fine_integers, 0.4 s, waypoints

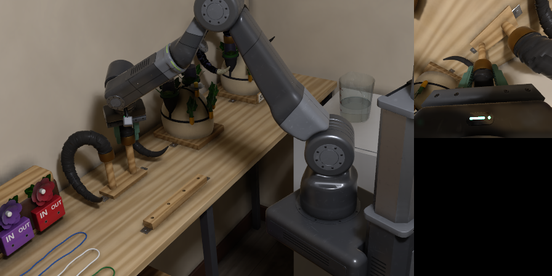R 590 266 999, 27 -10 -96, 36 93 1, 42. Base. Camera -696 945 1796, 69 -52 -50, -64 -77 -8
58959,26596,99852,5220,28032,-635,4214,0,0,0

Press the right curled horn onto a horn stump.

59489,24931,112451,5182,27845,-606,3015,2,13,1
